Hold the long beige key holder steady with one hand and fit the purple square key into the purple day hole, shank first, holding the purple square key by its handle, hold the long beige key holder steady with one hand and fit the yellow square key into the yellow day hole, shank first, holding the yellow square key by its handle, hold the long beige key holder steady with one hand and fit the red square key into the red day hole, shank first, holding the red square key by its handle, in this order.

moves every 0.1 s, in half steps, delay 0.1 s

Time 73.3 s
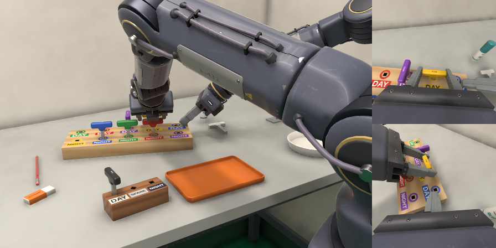C520 R493587493426567511514500599000e602515458 L471583496490561578599500513059e489507383

L500486500
L500472500
L502458499
L503458495
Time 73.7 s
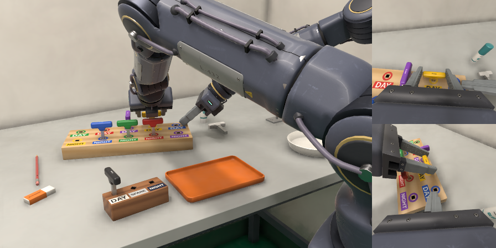C520 R493587493426567511514500599000e602515458 L471578496490561578599500513059e490504382

L505460475
L509470452
R503510495 L510484433
L512496429
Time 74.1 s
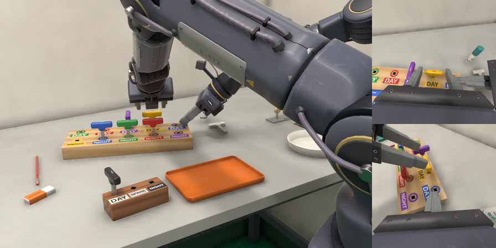C520 R493587493426567511514500599000e602515458 L473572488490561578599500513059e490495375

R503512497 L508510445
L505514469
L502512487
R503512495
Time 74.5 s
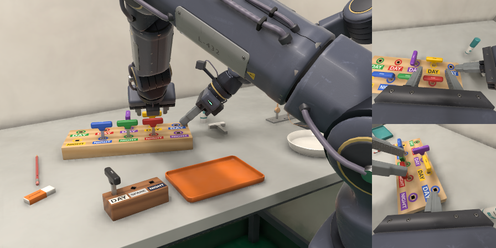C520 R493587493426567511514500599000e602515458 L473574480490561578599500513059e488492371

hold
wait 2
L503502500
L503504500
L503508500
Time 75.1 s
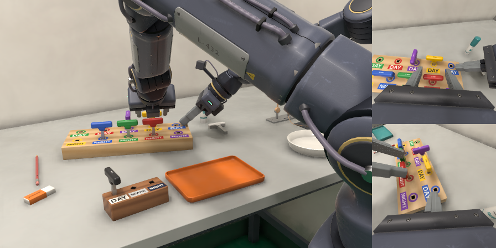C520 R493587493426567511514500599000e602515458 L474575480490561578599500513059e488492371

L502508499
L502510499
L502512499
L502512499
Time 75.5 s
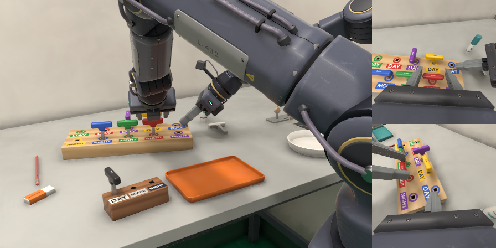C520 R493587493426567511514500599000e602515458 L474577480490561578599500513059e488493372

L502512499
L502510499
L502510499
L502510499
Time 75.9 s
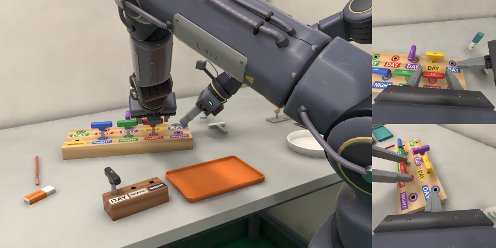C520 R493587493426567511514500599000e602515458 L474580480490561578599500513059e488495373

L502512499
L500510500
L500506500
L502502499
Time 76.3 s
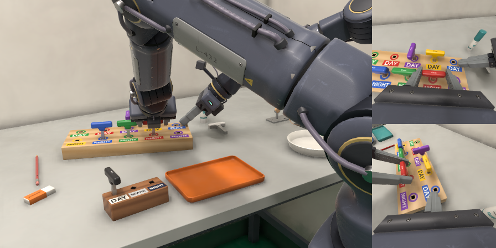C520 R493587493426567511514500599000e602515458 L474582480490561578599500513059e487496373

hold
L502498499500500500460
L502498499500500500460
L502498499500500500460
hold
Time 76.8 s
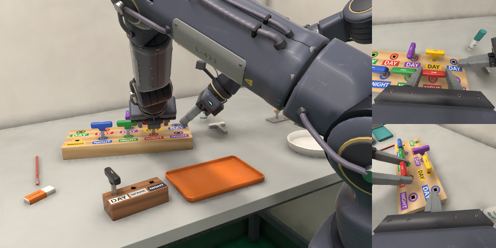C520 R493587493426567511514500599000e602515458 L474582480490561578599500513056e487496373

L502500499500500500490
L502500499500500500490
L502500499500500500490
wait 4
L502490499
L502480499
L500466500
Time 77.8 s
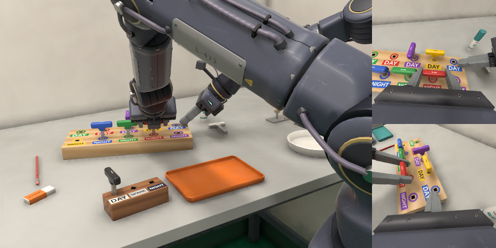C520 R493587493426567511514500599000e602515458 L474581480490561578599500513056e487495373

R503510495 L502456499
L502444499
L501436502
L497424505
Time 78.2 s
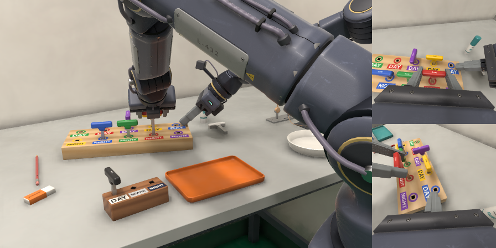C520 R493587493427567511514500599000e602515458 L474572479490561578599500513056e489490370

L485418510
L458426516e480510480
L428440521
R502512496 L405464519
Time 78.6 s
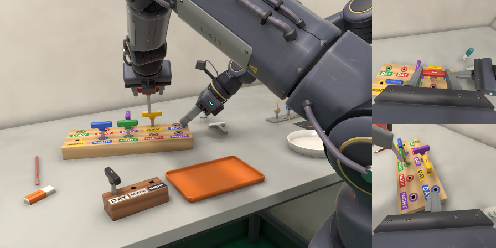C520 R493587493427567511514500599000e602515458 L468557482490562578599500513055e486490366

L400482519
L397504521501500502500
L405522525
R503510497 L424546529
